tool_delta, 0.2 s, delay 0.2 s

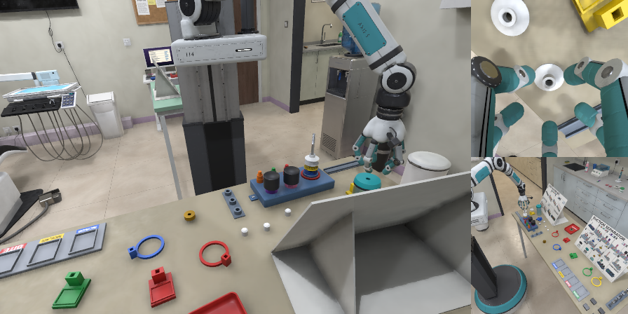R 394 400 630, -1 100 1, -32 -1 95, 56, tips 0 -36 147, 34 -11 147, 21 29 147, -21 29 147, -34 -11 147. Base. Camera 1319, -3 48 88, 100 7 0

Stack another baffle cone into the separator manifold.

R499500505501499500501t500500500i500500500m500500500r500500500l500500500 B500500500
